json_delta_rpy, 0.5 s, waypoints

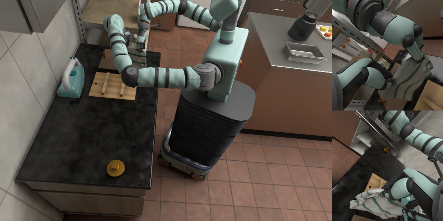R 464 77 220, 0 -1 -100, -8 100 -1, 0, tips 10 31 105, 16 42 105, 3 44 106. L 553 84 220, 0 0 -100, -8 100 0, 0, tips 14 -29 105, 19 -41 105, 3 -39 104. Base. Camera 39 936 935, 15 -60 -79, -91 -39 12

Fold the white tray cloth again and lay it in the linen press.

{"right": {"position": {"x": 25.0, "y": -24.7, "z": -3.7}, "rotation": {"roll": -7.1, "pitch": -3.9, "yaw": 2.1}, "thumb": {"thumb_x": 4.5, "thumb_y": 22.0, "thumb_z": -8.3}, "index": {"index_x": 0.7, "index_y": -12.2, "index_z": -5.1}, "middle": {"middle_x": 0.7, "middle_y": -7.0, "middle_z": -3.4}}, "left": {"position": {"x": 23.6, "y": -19.6, "z": -3.6}, "rotation": {"roll": -5.7, "pitch": -1.7, "yaw": 3.5}, "thumb": {"thumb_x": 1.3, "thumb_y": -22.7, "thumb_z": -9.0}, "index": {"index_x": -3.4, "index_y": 15.0, "index_z": -7.0}, "middle": {"middle_x": 1.1, "middle_y": 4.0, "middle_z": -2.4}}, "base": {"forward": 0.0, "left": -0.3, "turn_left": 0.0}}
